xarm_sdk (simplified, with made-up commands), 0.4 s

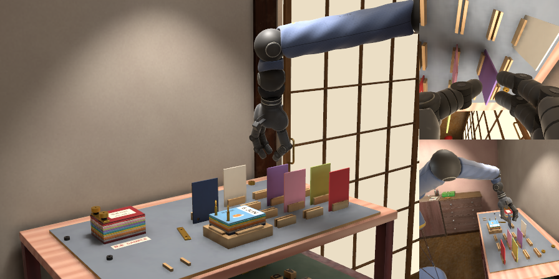R 458 -869 199, 3 -41 -91, 82 -51 25, 18, tips 0 -21 176, 15 19 178, -15 19 178. Base. Camera 377 673 552, 17 -97 -20, -99 -17 -2
arm.set_servo_cartesian([457.5, -868.6, 198.6, 164.6, 18.7, 52.9])
arm.set_gripper_position(98)
arm.move_thumb(0.0, -20.8, 176.4)
arm.move_index(15.2, 19.2, 178.4)
arm.move_middle(-15.2, 19.3, 178.1)
base.move(0.0, 0.0, 0.0)

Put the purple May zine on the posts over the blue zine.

arm.set_servo_cartesian([459.1, -887.5, 195.9, 169.5, 22.6, 49.5])
arm.set_gripper_position(97)
arm.move_thumb(0.0, -21.0, 176.5)
arm.move_middle(-15.2, 19.1, 178.2)
